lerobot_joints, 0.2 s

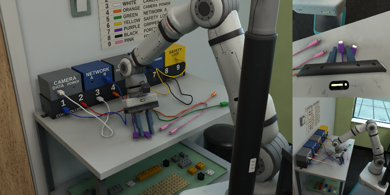R joints -31 20 113 9 71 -164, 369 226 15, -41 -7 -91, -17 98 0, 28. Torso joints 287. Camera -541 491 574, 87 -26 -42, -29 -96 -2
{"j1.pos": -31.1, "j2.pos": 19.8, "j3.pos": 112.9, "j4.pos": 9.3, "j5.pos": 70.9, "j6.pos": -163.8, "grip.pos": 25, "t1.pos": 287.0}

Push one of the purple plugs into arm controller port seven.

{"j1.pos": -31.1, "j2.pos": 19.8, "j3.pos": 112.9, "j4.pos": 9.3, "j5.pos": 70.9, "j6.pos": -163.8, "grip.pos": 1, "t1.pos": 286.9}
